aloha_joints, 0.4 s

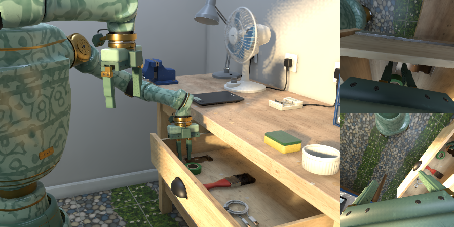R joints 130 16 -101 91 -96 106 -142, 479 -35 346, 0 0 -100, 0 100 0, 110. L joints 31 55 -30 100 91 -98 4, 474 358 23, 11 -14 -98, 78 62 0, 24. Torso joints 255. Camera 918 -708 548, -41 86 -30, 91 42 -1
[0.548, 0.952, -0.521, 1.748, 1.593, -1.717, 0.062, 0.22, 2.265, 0.280, -1.762, 1.587, -1.680, 1.849, -2.478, 1.00, 0.255]

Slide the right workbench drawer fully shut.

[0.648, 1.034, -0.510, 1.869, 1.766, -1.881, 0.222, 0.22, 2.266, 0.280, -1.762, 1.587, -1.680, 1.849, -2.479, 1.00, 0.255]
